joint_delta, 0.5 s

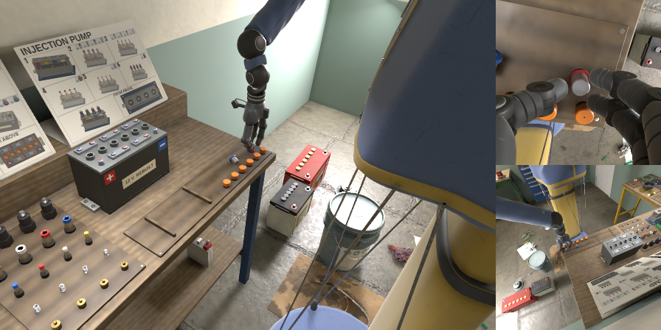R joints 83 48 -125 119 -59 -23 -112, 529 -283 866, -1 -5 -100, -2 -100 5, 21, tips 0 -23 176, 15 21 178, -15 21 178. Torso joints 915. Base. Camera 167 704 1565, 28 -74 -61, -91 -41 9

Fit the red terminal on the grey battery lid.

R494498497494509495494496t500504500i500496500m500496500
